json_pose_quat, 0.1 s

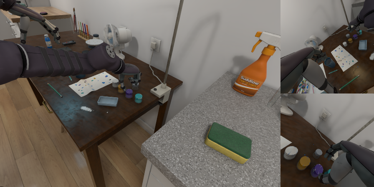R 912 -93 72, 19 0 -98, 98 0 19, 52, tips 15 8 140, 24 76 141, 6 75 140, -9 32 70, -22 32 63. L 653 196 245, 0 0 -100, -100 0 0, 114, tips 15 24 137, 21 -109 141, 4 -109 141, -13 -110 136, -28 -111 118. Camera 512 -528 485, 59 53 -61, 71 -70 7
{"right": {"position": [0.912, -0.093, 0.072], "rotation": [0.069, 0.703, 0.705, 0.066], "gripper": 0.052, "thumb": [0.015, 0.008, 0.140], "index": [0.024, 0.076, 0.141], "middle": [0.006, 0.075, 0.140], "ring": [-0.009, 0.032, 0.070], "little": [-0.022, 0.032, 0.063]}, "left": {"position": [0.653, 0.196, 0.245], "rotation": [0.001, 0.707, -0.707, -0.001], "gripper": 0.114, "thumb": [0.015, 0.024, 0.137], "index": [0.021, -0.109, 0.141], "middle": [0.004, -0.109, 0.141], "ring": [-0.013, -0.110, 0.136], "little": [-0.028, -0.111, 0.118]}}

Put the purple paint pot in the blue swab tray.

{"right": {"position": [0.912, -0.094, 0.068], "rotation": [0.068, 0.703, 0.705, 0.066]}, "left": {"rotation": [0.000, 0.707, -0.707, 0.000]}}
